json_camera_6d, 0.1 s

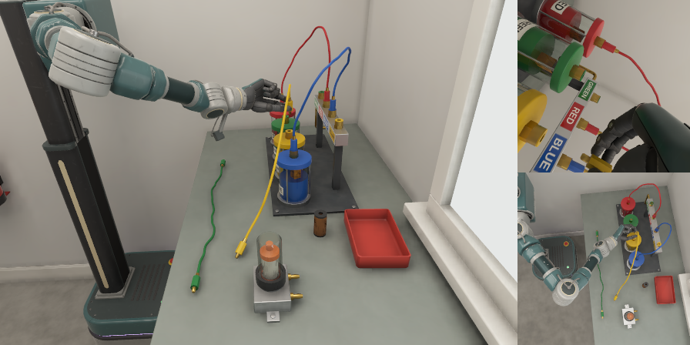R 78 -185 970, 98 18 3, 7 -52 85, 11, tips 17 32 124, 23 58 125, 6 58 125, -10 43 56, -22 42 51. Base. Camera 1356, -5 -87 -49
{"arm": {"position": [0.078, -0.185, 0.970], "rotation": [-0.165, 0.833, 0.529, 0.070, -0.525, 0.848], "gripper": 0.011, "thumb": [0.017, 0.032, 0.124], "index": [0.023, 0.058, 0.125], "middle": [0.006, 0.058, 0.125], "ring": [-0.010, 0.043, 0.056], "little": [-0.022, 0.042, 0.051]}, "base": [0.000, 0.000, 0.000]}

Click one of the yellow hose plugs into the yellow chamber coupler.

{"arm": {"position": [0.076, -0.187, 0.970], "rotation": [-0.166, 0.832, 0.530, 0.070, -0.526, 0.847], "gripper": 0.000, "thumb": [0.016, 0.049, 0.118], "index": [0.022, 0.048, 0.122], "middle": [0.006, 0.051, 0.122], "ring": [-0.010, 0.043, 0.056], "little": [-0.021, 0.042, 0.051]}, "base": [0.000, 0.000, 0.000]}
